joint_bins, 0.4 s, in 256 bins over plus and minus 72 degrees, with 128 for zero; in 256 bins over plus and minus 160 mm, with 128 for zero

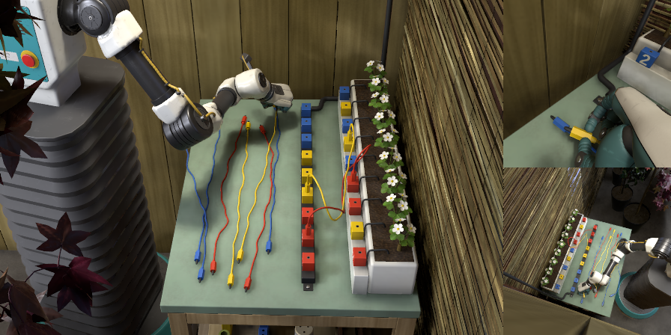R joints -13 37 93 11 -40 77, 420 -468 42, 34 27 -90, 62 -79 0, 1, tips 17 34 108, 19 57 108, 7 44 65, -10 41 57, -21 41 52. Torso joints 439. Base. Camera -1200 -975 1242, 71 26 -65, 31 -95 -4

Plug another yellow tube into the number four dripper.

126 130 130 128 128 130 0 128 128 128 128 128 128 128 129 127 127 129 128 128 128 128 128 128 128 128
